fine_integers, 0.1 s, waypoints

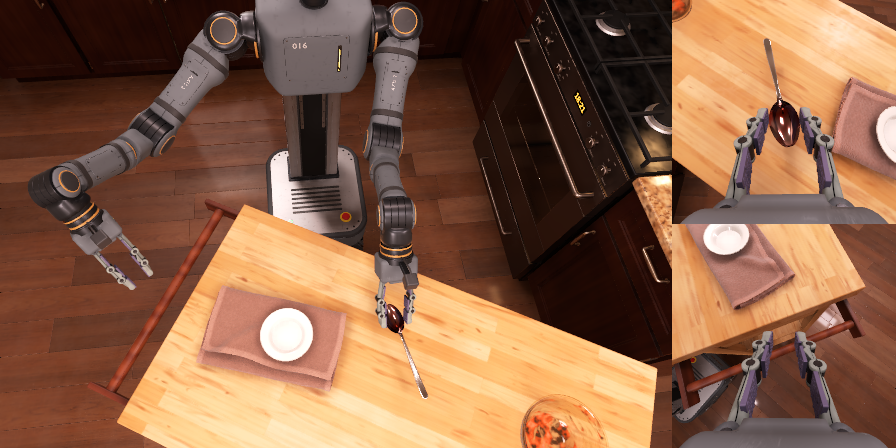R 638 -424 1041, 49 39 -78, 62 -79 -1, 30. L 770 106 1003, 67 -1 -74, 8 -99 9, 42. Camera 1002 -78 1948, -44 8 -90, 11 99 3
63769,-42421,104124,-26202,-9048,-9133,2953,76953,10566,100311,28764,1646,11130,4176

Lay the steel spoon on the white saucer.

63792,-42320,104143,-26208,-9059,-9134,2952,76296,4921,100313,28243,-2667,10677,3230
